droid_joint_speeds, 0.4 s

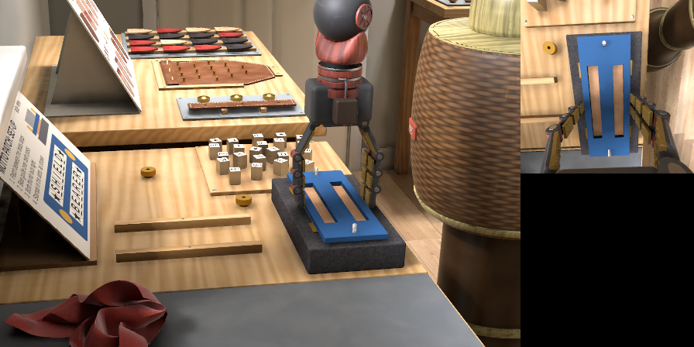R joints -44 23 38 98 0 21 -55, 384 343 52, 0 0 -100, -99 -16 0, 93. Torso joints 261. Camera 527 1555 555, -2 -93 -36, -100 2 1

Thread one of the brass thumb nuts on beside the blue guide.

[0.00, -0.04, -0.01, 0.02, 0.00, 0.03, 0.00, 0.22, 0.000]
